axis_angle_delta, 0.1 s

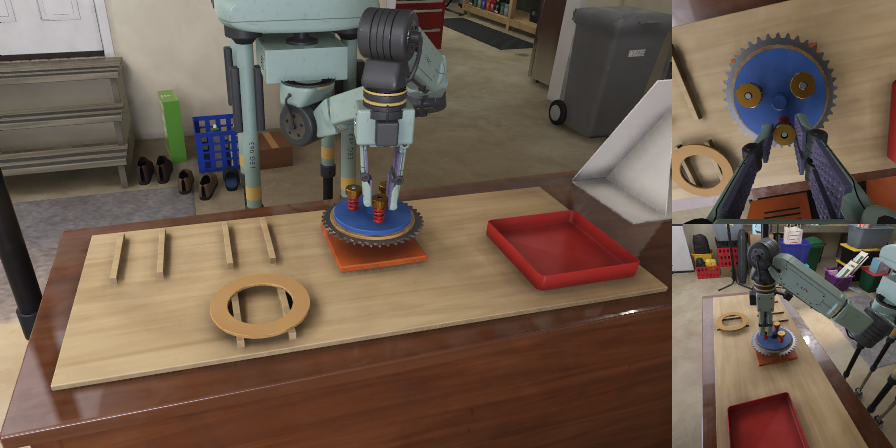R 778 4 125, 0 0 -100, 19 98 0, 25. Base. Camera 1520 -256 520, -84 21 -50, 24 97 1

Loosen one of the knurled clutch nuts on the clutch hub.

position: 0.0 0.1 0.0; rotation: 0.01 0.00 1.00 6.3; gripper: 1.6
base: 0.0 0.0 0.0
